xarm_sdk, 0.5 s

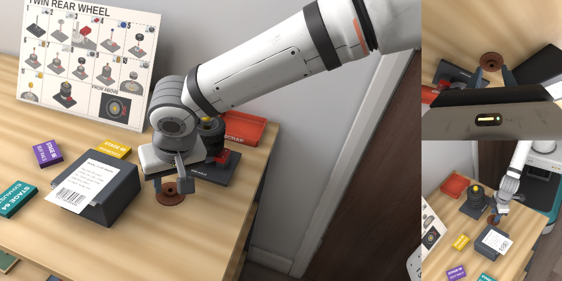R 681 -89 42, 13 -21 -97, 85 53 0, 44. Camera 553 304 492, 10 -77 -63, -99 -17 4
arm.set_servo_cartesian([681.2, -89.2, 41.9, 180.0, 14.1, 122.2])
arm.set_gripper_position(337)

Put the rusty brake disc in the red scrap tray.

arm.set_servo_cartesian([683.6, -93.8, 22.9, 180.0, 14.1, 122.4])
arm.set_gripper_position(341)
